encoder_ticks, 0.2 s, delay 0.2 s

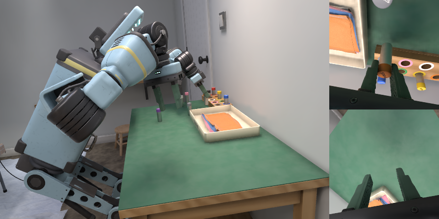R joints 143 79 -72 121 104 -115 -17, 398 -407 987, 14 -7 -99, -87 47 -16, 45. L joints 137 21 -92 92 -106 80 -113, 631 54 894, 48 -5 -88, 10 100 -1, 22. Torso joints 266. Base. Camera 331 -1109 1178, 7 96 -27, 99 -10 -11
3680,2947,1229,3426,3226,738,1849,45,3602,2291,1003,3097,843,2954,765,22,266,0,0,2048

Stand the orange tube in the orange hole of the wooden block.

3680,2947,1228,3426,3226,738,1849,45,3648,2306,1033,3039,888,2997,705,18,266,0,0,2048
